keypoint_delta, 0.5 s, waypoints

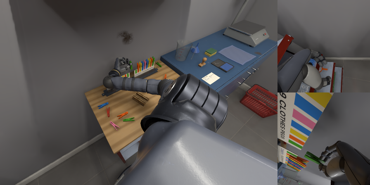R -60 488 636, 82 7 56, -56 -5 83, 8, tips 14 36 123, 23 60 125, 6 60 124, -10 43 56, -22 42 51. L -610 453 -108, 0 100 0, 93 0 -35, 36, tips 15 -21 124, 24 -72 125, 6 -73 125, -10 -40 66, -21 -39 60. Base. Head -58 52. Camera 664, 0 79 62, 100 0 0

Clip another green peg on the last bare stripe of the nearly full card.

R528512513496498506505500493t503522491i498488495m500490496r500500500l500500500 L500500500496500502504500499t500501500i500500500m500500500r500500500l500500500 B500500500
